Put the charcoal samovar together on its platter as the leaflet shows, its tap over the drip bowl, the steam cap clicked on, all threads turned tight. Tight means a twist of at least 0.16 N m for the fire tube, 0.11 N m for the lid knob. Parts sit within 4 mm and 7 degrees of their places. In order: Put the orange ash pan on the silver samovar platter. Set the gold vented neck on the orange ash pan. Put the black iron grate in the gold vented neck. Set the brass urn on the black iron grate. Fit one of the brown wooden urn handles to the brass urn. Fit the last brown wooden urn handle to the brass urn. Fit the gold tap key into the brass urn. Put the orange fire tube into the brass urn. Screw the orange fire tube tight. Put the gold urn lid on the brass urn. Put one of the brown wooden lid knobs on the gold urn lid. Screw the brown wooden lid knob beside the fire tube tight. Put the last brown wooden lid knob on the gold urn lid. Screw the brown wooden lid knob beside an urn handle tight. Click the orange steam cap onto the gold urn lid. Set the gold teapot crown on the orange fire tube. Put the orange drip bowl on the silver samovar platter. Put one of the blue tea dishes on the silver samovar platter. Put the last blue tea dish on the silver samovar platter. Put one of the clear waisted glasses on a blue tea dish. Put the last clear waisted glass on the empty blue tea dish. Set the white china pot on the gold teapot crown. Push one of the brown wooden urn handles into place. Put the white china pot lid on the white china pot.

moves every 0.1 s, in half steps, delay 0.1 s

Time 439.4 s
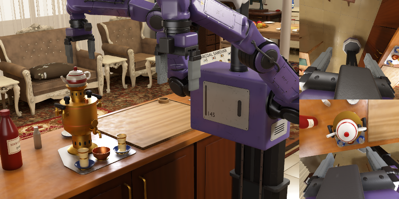C517 R430585672500600500571500570094e510542649 L515569509500600500430500571094e574559549

R571504432500500500500
R550502452
R533502465
R520500478
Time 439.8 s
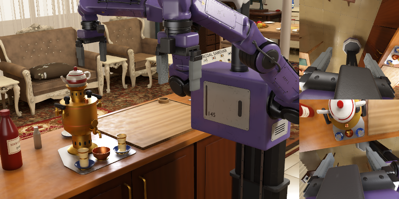C517 R442586660499600500571500570094e523542642 L515569509500600500430500571094e574559549

R511500487
hold
hold
hold
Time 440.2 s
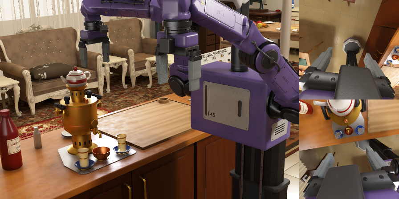C517 R444586657499600500571500570094e526542641 L515569509500600500430500571094e574559549

hold
hold
hold
hold
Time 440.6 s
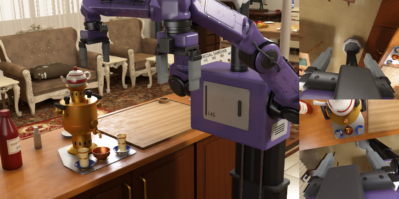C517 R444586657500600500571500570094e526542641 L515569509500600500430500571094e574559549

hold
hold
hold
hold
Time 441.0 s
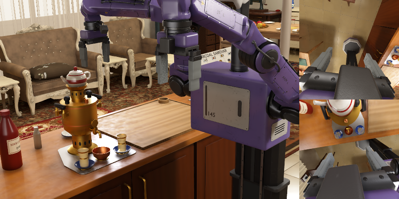C517 R445586657500600500571500570094e526542641 L515569509500600500430500571094e574559549

done
